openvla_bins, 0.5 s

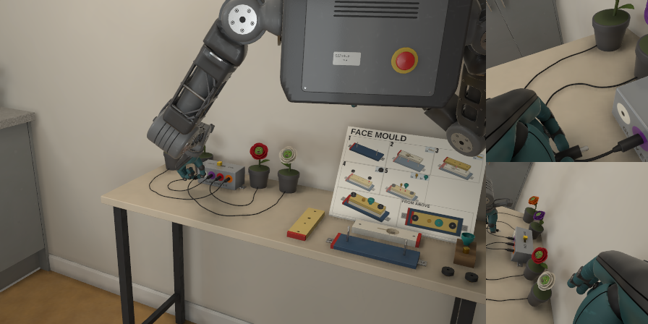R 287 -185 1368, -2 94 33, -50 -29 82, 96, tips 15 -12 123, 21 106 124, 4 106 125, -13 107 122. L -161 63 1632, 36 80 47, 87 -10 -49, 1, tips 17 -34 107, 18 -57 108, 7 -44 65, -10 -42 58. Camera 661, 2 -94 -33

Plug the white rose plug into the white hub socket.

128 128 128 128 128 128 255 128 128 128 128 128 128 128 128 128 128 128 128 120 133 163 123 133 119 1 128 125 127 129 130 127 128 127 126 128 127 127
